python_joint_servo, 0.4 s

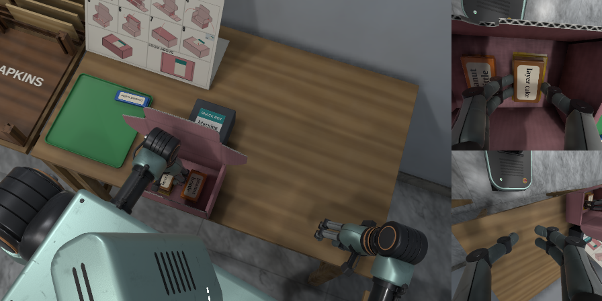R joints -7 18 116 44 -102 -76, 369 -204 183, 0 42 -91, -1 91 42, 26, tips 0 -22 145, 12 21 146, -12 21 147. L joints -11 0 98 -4 -87 -80, 350 253 34, -1 7 -100, -16 98 7, 42, tips 0 31 146, 12 -28 147, -12 -28 147. Torso joints 865. Base. Camera 73 -88 1279, 31 18 -93, 49 -87 0
right.servo_j([-0.128, 0.317, 2.026, 0.773, -1.788, -1.321])
right.gripper.move(0.026)
right.move_thumb(0.000, -0.022, 0.145)
right.move_index(0.012, 0.021, 0.146)
right.move_middle(-0.012, 0.021, 0.147)
left.servo_j([-0.198, 0.002, 1.717, -0.066, -1.523, -1.401])
left.gripper.move(0.042)
left.move_thumb(0.000, 0.031, 0.146)
left.move_index(0.012, -0.028, 0.147)
left.move_middle(-0.012, -0.028, 0.147)
torso.move(0.865)
base.move(0.000, 0.000, 0.000)

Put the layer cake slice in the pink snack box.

right.move_index(0.012, 0.021, 0.147)
left.servo_j([-0.199, 0.002, 1.715, -0.066, -1.521, -1.401])
left.gripper.move(0.051)
left.move_thumb(0.000, 0.034, 0.146)
left.move_index(0.012, -0.034, 0.147)
left.move_middle(-0.012, -0.033, 0.147)
